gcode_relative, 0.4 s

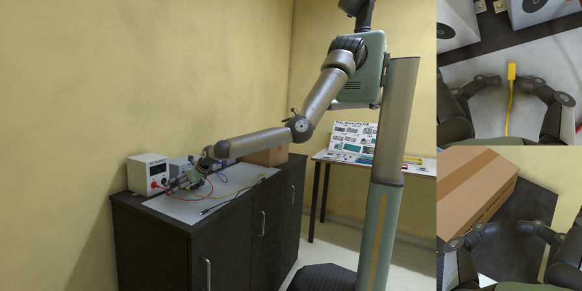R 486 -314 1061, 75 25 -61, 45 -87 21, 21, tips 0 -20 129, 23 102 129, 0 18 131, -23 103 129. L 603 545 866, 62 -5 -78, -29 -94 -17, 20, tips 0 19 128, 23 -103 129, 0 -19 130, -23 -103 129. Base. Camera -95 1273 1270, 58 -79 -20, -81 -59 1

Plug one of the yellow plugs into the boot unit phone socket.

T1 G91 G1 X0.0 Y0.0 Z0.0 A0.0 B0.0 C0.0 S21.6
T2 G91 G1 X0.0 Y0.0 Z0.0 A0.0 B0.0 C0.0 S12.3
T2 M100 (thumb) 0.0 -4.1 -0.2
T2 M100 (middle) 0.0 4.9 -0.1
